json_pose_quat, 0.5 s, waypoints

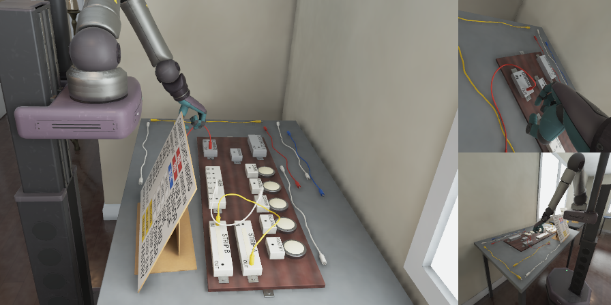R 300 301 928, -8 -17 -98, 89 43 -15, 8, tips 17 30 106, 18 64 107, 7 43 74, -10 40 66, -21 39 59. Base. Camera 259 -981 1510, 12 88 -46, 99 -11 6
{"arm": {"position": [0.300, 0.301, 0.928], "rotation": [0.011, 0.527, 0.845, -0.095], "gripper": 0.008, "thumb": [0.017, 0.030, 0.106], "index": [0.018, 0.064, 0.107], "middle": [0.007, 0.043, 0.074], "ring": [-0.010, 0.040, 0.066], "little": [-0.021, 0.039, 0.059]}, "base": [0.000, 0.000, 0.000]}

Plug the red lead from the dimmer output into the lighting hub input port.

{"arm": {"position": [0.277, 0.293, 0.895], "rotation": [-0.036, 0.189, 0.976, -0.099], "gripper": 0.009, "thumb": [0.018, 0.030, 0.106], "middle": [0.007, 0.043, 0.073], "ring": [-0.010, 0.041, 0.065], "little": [-0.021, 0.040, 0.060]}}
